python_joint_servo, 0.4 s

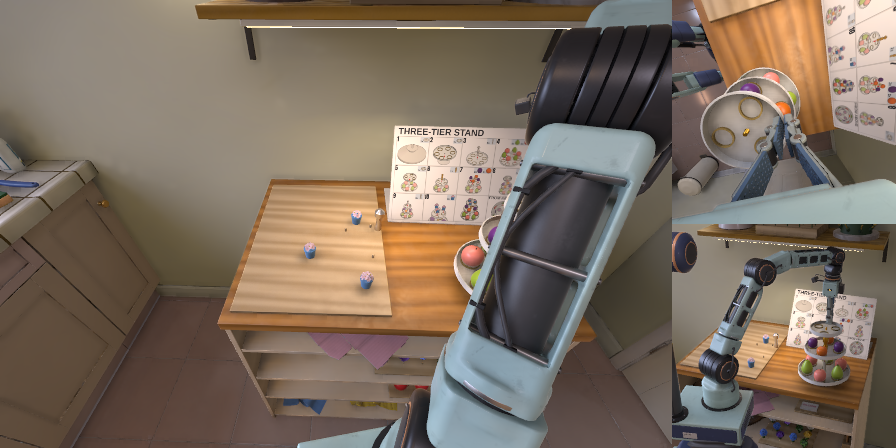R joints 34 30 -14 66 7 85 -127, 441 -374 266, -1 1 -100, 99 -17 -1, 4. Torso joints 327. Base. Camera 2 123 620, 73 -11 -67, -15 -99 0
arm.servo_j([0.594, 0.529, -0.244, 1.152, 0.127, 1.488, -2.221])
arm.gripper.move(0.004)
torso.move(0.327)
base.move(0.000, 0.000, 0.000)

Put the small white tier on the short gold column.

arm.servo_j([0.597, 0.524, -0.243, 1.153, 0.130, 1.490, -2.221])
arm.gripper.move(0.000)
